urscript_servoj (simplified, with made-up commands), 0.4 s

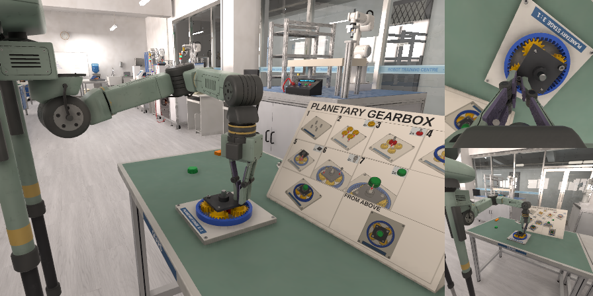R joints -11 104 90 107 77 87 -125, 575 -332 62, 0 0 -100, -49 87 0, 8. Torso joints 618. Base. Camera 233 -858 354, 47 84 -27, 87 -49 0
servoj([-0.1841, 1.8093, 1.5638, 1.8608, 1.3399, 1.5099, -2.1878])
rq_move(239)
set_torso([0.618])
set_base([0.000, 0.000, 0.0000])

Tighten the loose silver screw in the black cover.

servoj([-0.1684, 1.7534, 1.5215, 1.8484, 1.3827, 1.5686, -1.4071])
rq_move(255)
set_base([0.000, 0.000, 0.0001])
